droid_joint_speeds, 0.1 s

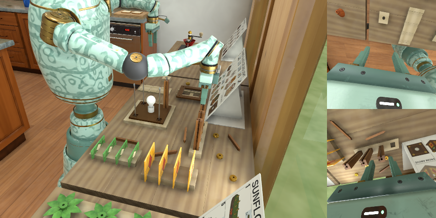R joints 76 19 -60 60 106 -124 87, 594 -181 991, -1 1 -100, 17 98 1, 40. L joints 97 95 -93 133 123 -108 -121, 305 400 1041, 2 1 -100, -24 -97 -1, 64. Torso joints 374. Base. Camera 502 -1088 1468, -7 86 -51, 99 10 3

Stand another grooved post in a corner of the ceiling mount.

[-0.02, 0.01, 0.01, -0.01, -0.03, 0.03, -0.03, 0.64, 0.00, 0.00, 0.00, 0.00, 0.00, 0.00, 0.01, 0.41, 0.000, 0.000, 0.000, 0.00]
